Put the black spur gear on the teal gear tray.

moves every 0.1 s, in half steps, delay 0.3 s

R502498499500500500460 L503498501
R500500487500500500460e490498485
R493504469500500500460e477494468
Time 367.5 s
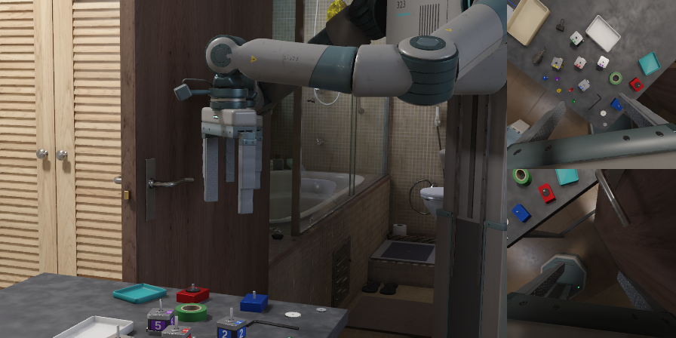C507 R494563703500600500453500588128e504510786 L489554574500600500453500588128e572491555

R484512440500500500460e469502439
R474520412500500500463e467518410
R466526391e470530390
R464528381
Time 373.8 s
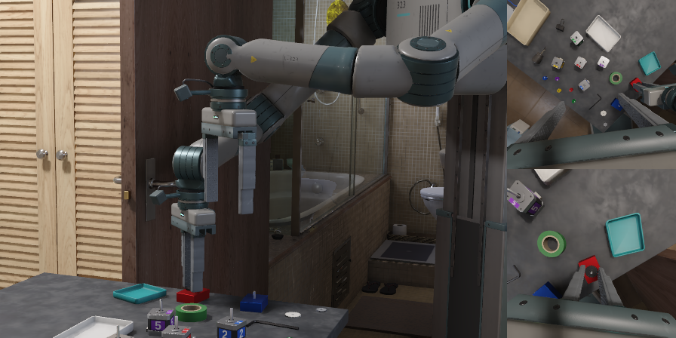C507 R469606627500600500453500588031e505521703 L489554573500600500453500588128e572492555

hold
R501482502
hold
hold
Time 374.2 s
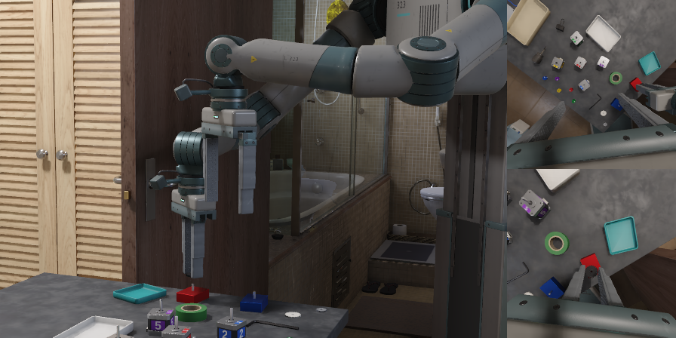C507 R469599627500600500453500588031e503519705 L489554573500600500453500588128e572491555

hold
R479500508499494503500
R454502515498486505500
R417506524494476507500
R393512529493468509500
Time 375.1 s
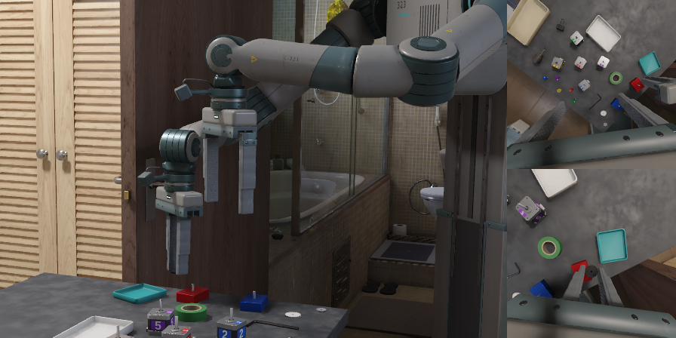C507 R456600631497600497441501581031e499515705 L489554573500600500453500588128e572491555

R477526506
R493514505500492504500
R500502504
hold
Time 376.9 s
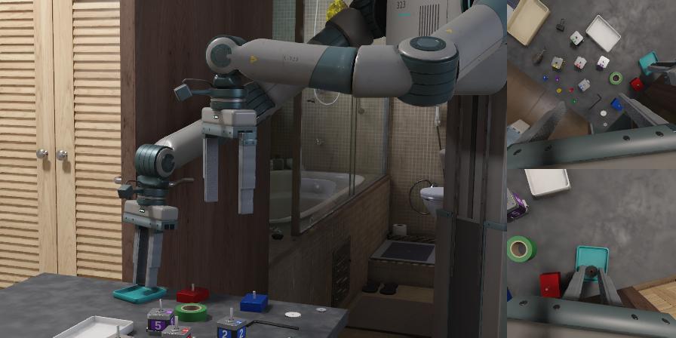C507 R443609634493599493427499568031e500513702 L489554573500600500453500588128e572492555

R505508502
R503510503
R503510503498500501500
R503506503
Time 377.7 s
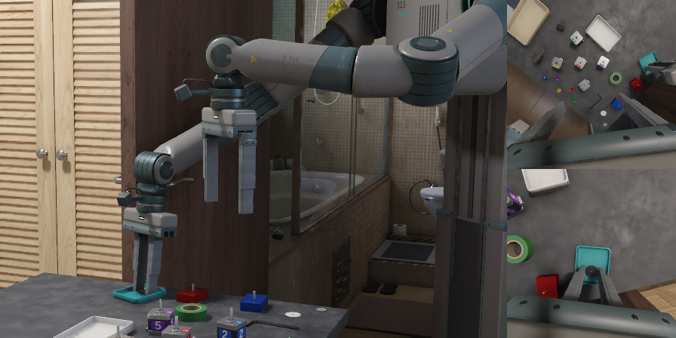C507 R443613634493599492427500568031e501514699 L489554573500600500453500588128e572491555

R503506503
R503496503
hold
hold
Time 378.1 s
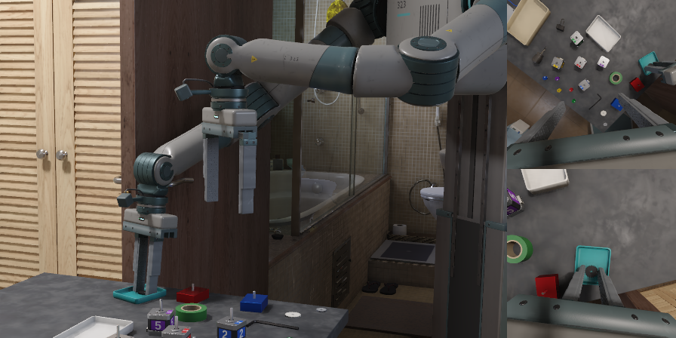C507 R443613634493599492427500568031e501513697 L489554573500600500453500588128e572491555

hold
hold
hold
R505498502500500500510
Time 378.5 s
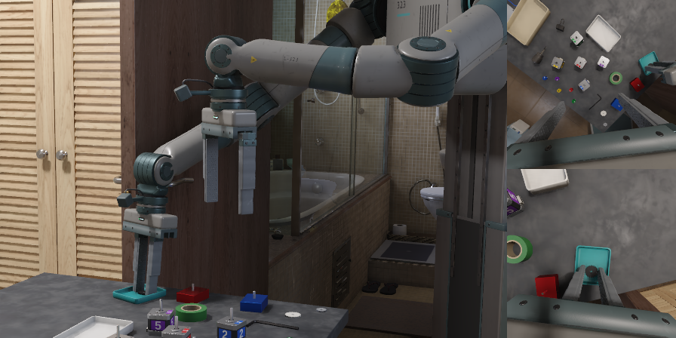C507 R442613634493599492427500568031e501514698 L489554573500600500453500588128e572492555

R503498503500500500507
hold
R505490502
R505478502
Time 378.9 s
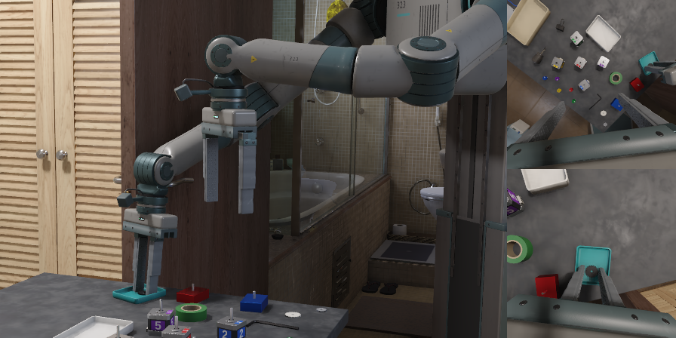C507 R443613634493599492427500568038e501513698 L489554573500600500453500588128e572491555

R506452504
R505424507
R505400509
R507386508
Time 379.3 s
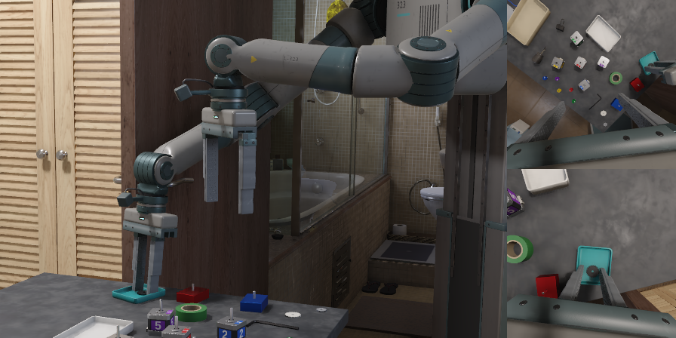C507 R443610634493599492427500568038e500514701 L489554573500600500453500588128e572492555

R507390508
R507404506
R504432505
R503462503
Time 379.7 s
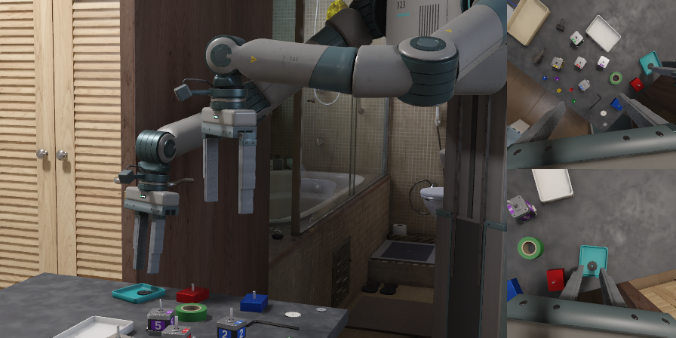C507 R443596635492599492427500568038e495512711 L489554573500600500453500588128e572492555

hold
hold
hold
hold
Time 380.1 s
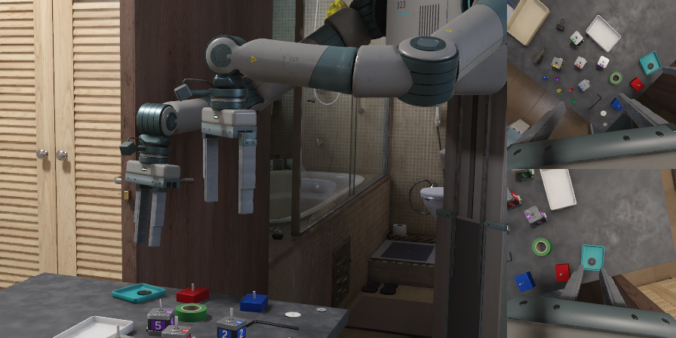C507 R444585635493599492427500568038e493510714 L489554573500600500453500588128e572492555

hold
hold
hold
hold
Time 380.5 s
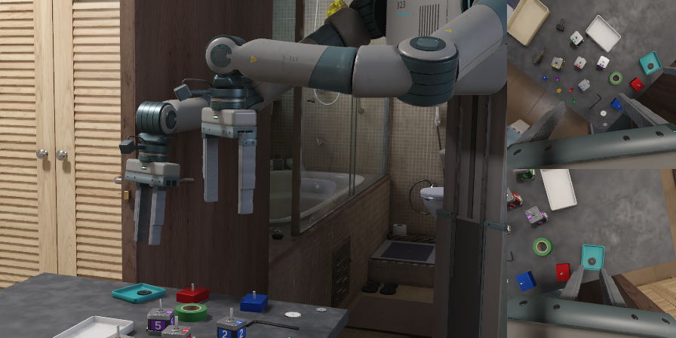C507 R444585635493599492427500568038e493510714 L489554573500600500453500588128e572491555

hold
hold
hold
hold
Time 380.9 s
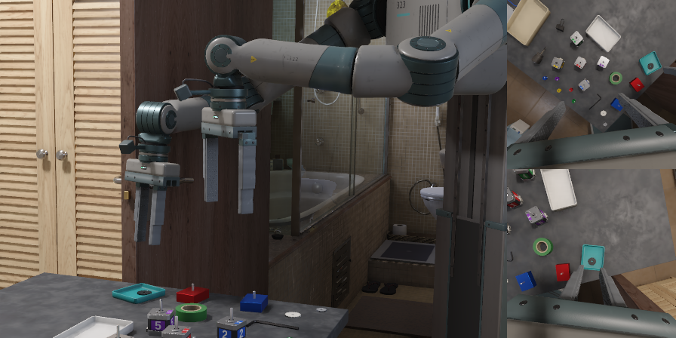C507 R444585635493599492427500568038e493510714 L489554573500600500453500588128e572491555

done
